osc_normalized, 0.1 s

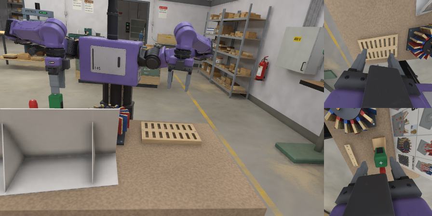R 517 -82 253, 0 1 -100, 98 20 0, 66. L 439 392 291, 0 0 -100, -17 -99 0, 63. Base. Camera 1295 350 515, -93 -2 -36, -6 99 10

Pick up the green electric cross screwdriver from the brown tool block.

[0.000, 0.000, 0.000, 0.000, 0.000, 0.000, -0.41, 0.000, 0.000, 0.000, 0.000, 0.000, 0.000, -0.34, 0.000, 0.000, 0.000]
